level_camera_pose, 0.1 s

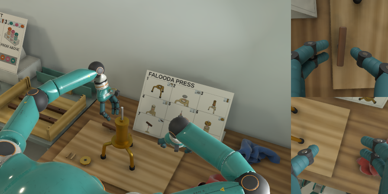R 154 945 970, 6 86 51, 99 0 -11, 70, tips 0 -44 146, 12 43 147, -12 43 147. L -114 1052 1280, 28 95 -16, -48 -1 -88, 35, tips 0 27 145, 12 -26 146, -12 -26 146. Base. Camera 1160, 2 59 80, 100 -4 0
R539736493506586551599500489070t500500500i500500500m500500500 L471763570528595484452499412035t500500500i500500500m500500500 B500500500

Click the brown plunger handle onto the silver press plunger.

Rt500499500 L472768570530594482450500413036
